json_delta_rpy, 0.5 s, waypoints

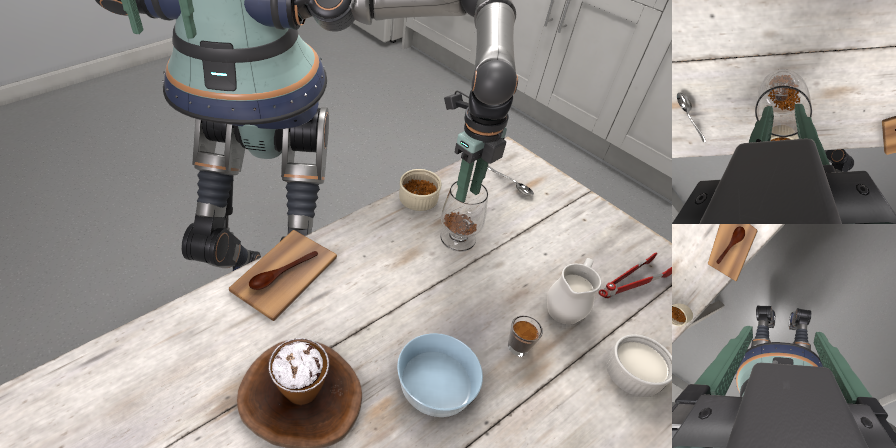R 347 15 416, 0 0 -100, 0 -100 0, 80. L 327 542 130, 0 0 -100, 73 -69 1, 27. Camera 1083 438 787, -68 -14 -72, -19 98 -1

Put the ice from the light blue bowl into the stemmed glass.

{"right": {"position": {"x": 0.1, "y": -0.1, "z": 0.0}}, "left": {"position": {"x": -14.7, "y": -15.7, "z": 84.6}, "rotation": {"roll": 0.0, "pitch": 0.1, "yaw": 0.0}, "grip": 0.76}}
